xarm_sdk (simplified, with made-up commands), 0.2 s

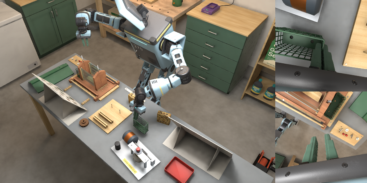R 402 -373 317, 0 0 -100, 69 -73 0, 17. L 586 344 114, 26 -2 -97, -4 -100 1, 2. Base. Camera 1317 1075 1440, -50 -48 -72, -67 74 -3
right.set_servo_cartesian([402.0, -373.4, 317.2, 179.9, 0.0, 43.3])
right.set_gripper_position(134)
left.set_servo_cartesian([585.5, 344.0, 113.7, 179.7, -14.9, -2.0])
left.set_gripper_position(19)
base.move(0.0, 0.0, 0.0)

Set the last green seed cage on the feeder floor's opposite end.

right.set_servo_cartesian([402.0, -373.8, 317.0, 179.9, 0.0, 43.3])
left.set_servo_cartesian([572.3, 304.4, 141.6, 179.7, -14.8, -9.6])
left.set_gripper_position(0)
base.move(-0.1, 0.1, 0.0)
